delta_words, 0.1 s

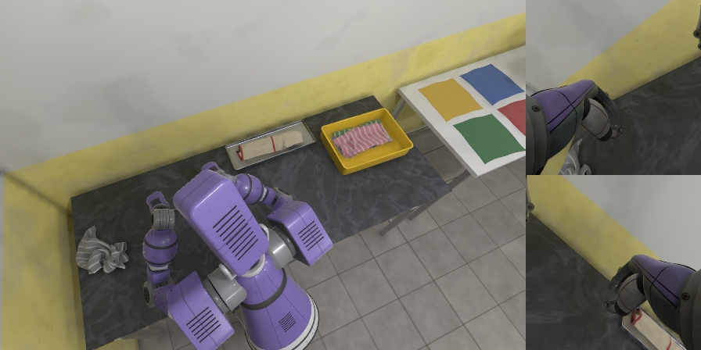R -231 1097 595, -12 98 18, -56 -21 80, 23, tips 15 28 124, 21 66 125, 4 66 125, -12 66 122. L -411 1095 468, -12 98 17, 56 21 -80, 23, tips 15 -28 124, 21 -66 125, 4 -66 125, -13 -66 122. Base. Camera 1308, 0 87 49, 100 0 0

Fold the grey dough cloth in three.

R right 0 open 1t500499500m500501500r499499500 L right 0 open 1t500500500r500500500 B508533506
